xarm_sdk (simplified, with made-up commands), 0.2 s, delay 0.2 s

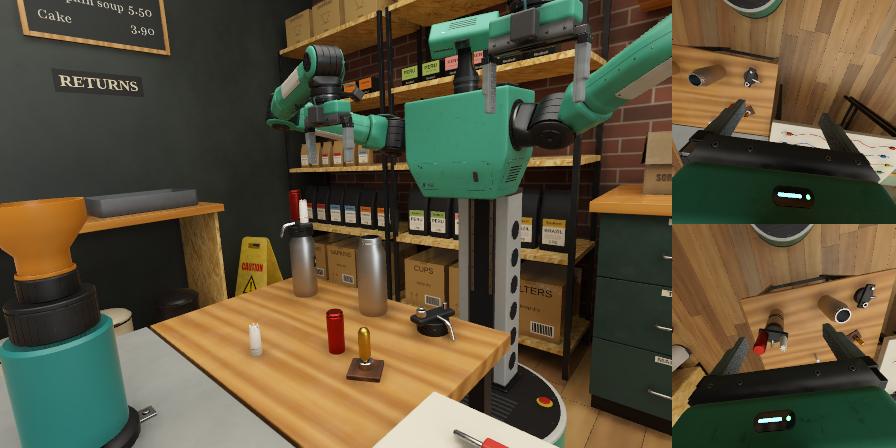R 554 -86 322, 0 0 -100, 0 100 0, 110. L 548 347 388, 0 0 -100, 0 100 0, 110. Base. Camera 1159 548 323, -68 -71 -18, -71 70 -6
right.set_servo_cartesian([554.1, -85.8, 321.9, -180.0, -0.1, 180.0])
right.set_gripper_position(850)
left.set_servo_cartesian([548.3, 346.8, 387.7, -180.0, 0.0, -180.0])
left.set_gripper_position(850)
base.move(0.0, 0.0, 0.0)

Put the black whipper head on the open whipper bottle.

right.set_servo_cartesian([552.3, -84.9, 323.0, -180.0, -0.1, 180.0])
left.set_servo_cartesian([546.5, 347.8, 388.2, -180.0, 0.0, -180.0])
base.move(8.3, 0.4, -1.3)
